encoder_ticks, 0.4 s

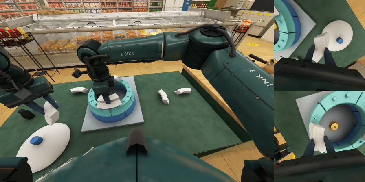R joints 103 -8 -96 81 -77 84 -12, 380 132 157, 1 0 -100, 98 17 1, 32. L joints 107 87 -95 130 -81 99 -96, 312 347 176, -1 0 -100, -64 77 0, 32. Torso joints 371. Base. Head 0 46. Camera 110 0 481, 70 0 -72, 0 -100 0
3216,1955,952,2970,1174,3006,1909,32,3269,3035,966,3527,1126,3174,950,32,371,0,0,2048,2048,2569

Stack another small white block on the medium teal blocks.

3224,1958,961,2971,1180,3014,1909,0,3270,3035,966,3527,1126,3175,950,0,371,0,0,2048,2049,2569
